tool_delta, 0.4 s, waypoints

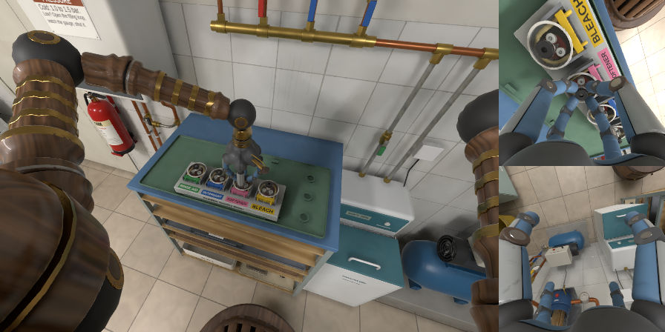R 820 451 153, 0 100 0, -25 0 97, 195, tips 0 -110 179, 109 0 179, 0 109 179, -109 0 179. L -24 618 485, 0 100 0, -10 0 -100, 26, tips 0 23 178, 22 -2 178, 0 -22 178, -24 0 177. Base. Camera 710, 0 75 66, 100 0 0

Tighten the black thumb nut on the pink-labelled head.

R500500500m500500500 L500500500500500412499t500499500i500500500m500500500r500500500 B500500500
